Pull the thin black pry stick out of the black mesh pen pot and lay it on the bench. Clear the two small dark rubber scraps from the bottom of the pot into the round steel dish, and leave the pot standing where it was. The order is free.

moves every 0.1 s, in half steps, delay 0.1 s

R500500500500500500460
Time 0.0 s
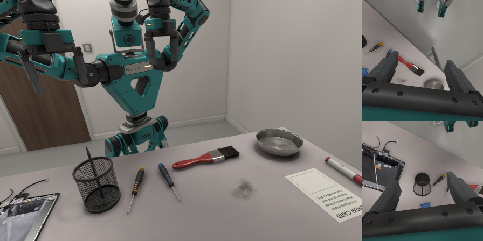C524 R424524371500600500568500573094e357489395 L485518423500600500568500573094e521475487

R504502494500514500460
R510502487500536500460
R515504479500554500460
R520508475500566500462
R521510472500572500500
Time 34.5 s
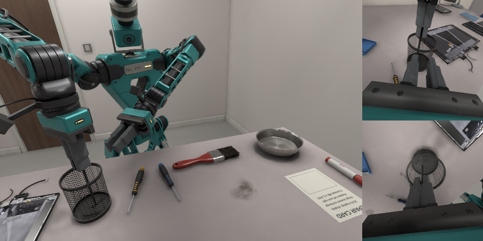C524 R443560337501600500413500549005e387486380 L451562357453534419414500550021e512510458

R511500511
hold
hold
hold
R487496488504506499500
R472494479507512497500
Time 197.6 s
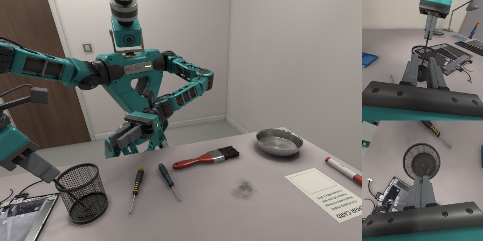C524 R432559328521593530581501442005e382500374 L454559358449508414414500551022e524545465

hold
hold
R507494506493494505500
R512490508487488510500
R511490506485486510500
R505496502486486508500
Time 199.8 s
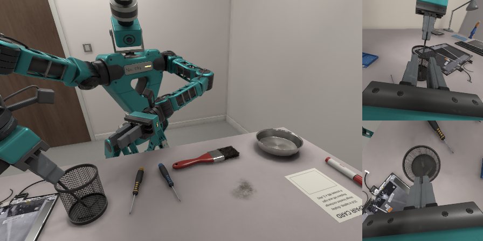C524 R434559328515593533589501455005e387500373 L454559358449508414414500551022e524545465

R501492502
R503488501504498499500
R504484505506496498500
R506484509506496498500
R509480516506498498500
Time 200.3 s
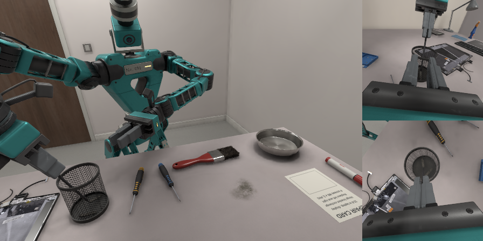C524 R435556329516592537591501458005e389500373 L454559358449508414414500551022e524545465

R512478523509498496500
R509484522
R506492515506500498500
R504496509
R503498507
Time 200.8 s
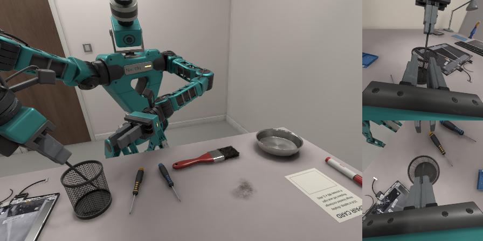C524 R437552334518589542591502459005e388499373 L454559358449508414414500551022e524545465

hold
hold
hold
R501500502
R502500506500502500500
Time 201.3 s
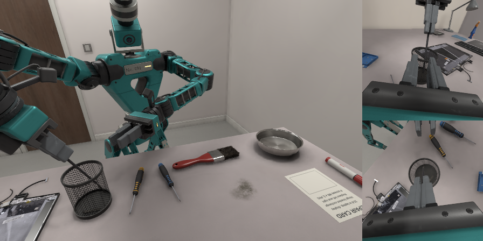C524 R437552335518589542591502459005e387498373 L454559358449508414414500551022e524545465

R505500507500504500500
R504500509
R504500511500504500500
R504500511
hold
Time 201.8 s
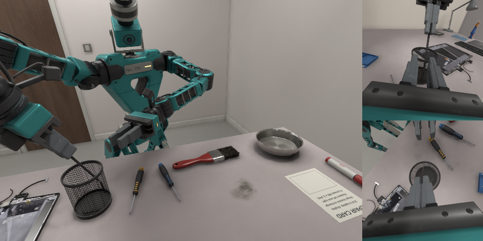C524 R438551338519589542590502456005e385498374 L454559358449508414414500551022e524545465

hold
hold
R501500502
hold
hold
R501500502
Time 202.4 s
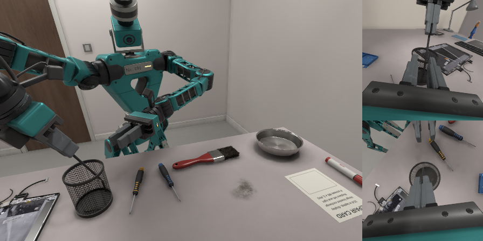C524 R439551338519589542590502456005e385498374 L454559358449508414414500551022e524545465

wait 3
R500498500
R501496502
R500496500500502500500
R493498494502508499500
R487504488504516499500
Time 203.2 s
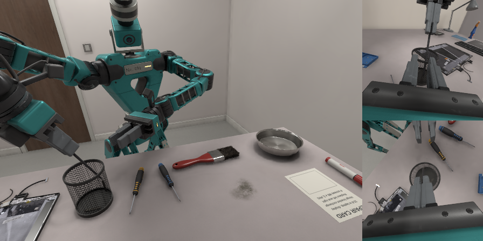C524 R439550338520589542589502455005e384498375 L454559358449508414414500551022e524545465

R485518489504522499500
R487532494504524499500
R487538501504524499500
R489536504503524497500
R491528506501520497500
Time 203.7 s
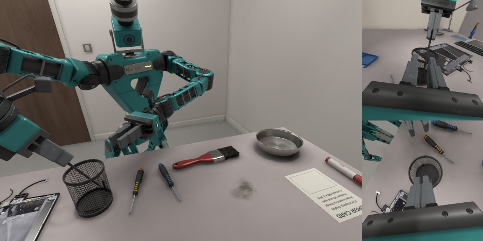C524 R435557337530587540577502437005e375502376 L454559358449508414414500551022e524545465

R496518506502514499500
R498508505
hold
R500500500
hold
